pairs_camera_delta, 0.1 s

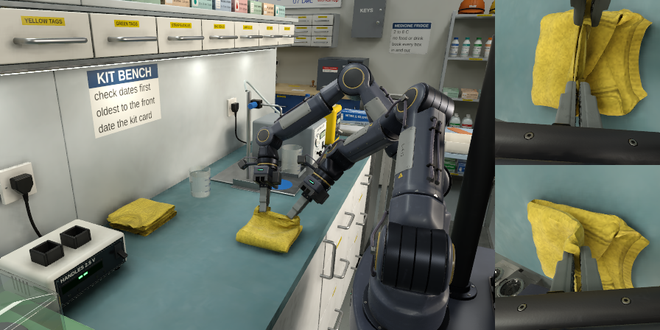R 50 132 1137, -9 96 -27, 36 28 89, 7. L 131 145 1096, -64 77 2, 36 28 89, 3. Base. Camera 567, 1 -94 -33

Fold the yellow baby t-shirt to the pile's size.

R: position x=+1 y=+2 z=+5 rotation rx=-0.5 ry=-0.1 rz=+0.1 grip=+1 | L: position x=+1 y=+3 z=+5 rotation rx=-0.5 ry=-0.1 rz=+0.1 grip=-2
